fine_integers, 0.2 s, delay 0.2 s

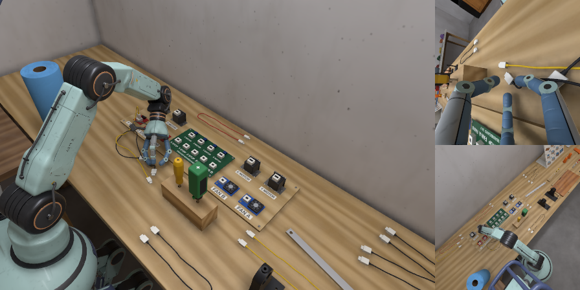R 349 -13 893, -59 -54 -60, 44 41 -80, 31, tips 0 -24 147, 20 12 146, -21 12 146. Base. Camera -56 -659 1679, 55 47 -69, 68 -73 4
34865,-1276,89275,-10174,-23159,11529,3139,0,-2374,14664,2031,1199,14621,-2057,1191,14640,0,0,0

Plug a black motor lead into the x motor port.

34193,-1892,89007,-10173,-23159,11528,4176,0,-2883,14661,2557,1459,14622,-2494,1453,14641,-6,0,0
